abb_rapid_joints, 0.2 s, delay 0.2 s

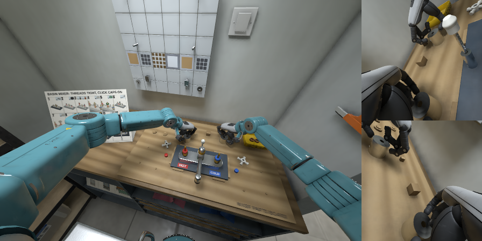R joints 63 19 -60 58 61 -50 -11, 634 -111 35, 0 0 -100, 76 65 0, 28, tips 16 17 107, 16 77 108, 6 43 74. L joints 75 28 -90 75 65 -39 14, 589 93 36, 0 0 -100, -77 64 0, 29, tips 16 -16 107, 16 -77 107, 6 -44 74. Torso joints 315. Base. Camera 146 20 577, 72 18 -67, 24 -97 0
T_ROB_R: MoveAbsJ [63.3,18.8,-60.0,57.7,61.1,-50.1,-11.5], vmax, fine, tool0;
T_ROB_R: g_MoveTo 28.1;
T_ROB_R: Set_thumb [15.6,16.9,107.1];
T_ROB_R: Set_index [16.3,76.7,107.6];
T_ROB_R: Set_middle [5.9,43.4,73.9];
T_ROB_L: MoveAbsJ [74.9,27.7,-89.8,74.7,64.9,-39.1,13.9], vmax, fine, tool0;
T_ROB_L: g_MoveTo 29.2;
T_ROB_L: Set_thumb [15.7,-15.9,107.0];
T_ROB_L: Set_index [16.1,-76.7,107.3];
T_ROB_L: Set_middle [6.2,-43.6,74.2];
Set_torso [314.9];
Set_base [0.0,0.0,0.0];

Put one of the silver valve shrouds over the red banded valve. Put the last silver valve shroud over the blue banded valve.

T_ROB_R: g_MoveTo 19.0;
T_ROB_R: Set_thumb [16.3,23.1,106.1];
T_ROB_R: Set_index [16.6,69.0,107.5];
T_ROB_R: Set_middle [5.9,42.9,74.5];
T_ROB_L: g_MoveTo 19.2;
T_ROB_L: Set_thumb [16.4,-22.6,106.7];
T_ROB_L: Set_index [16.8,-68.4,107.6];
T_ROB_L: Set_middle [6.2,-43.6,74.7];
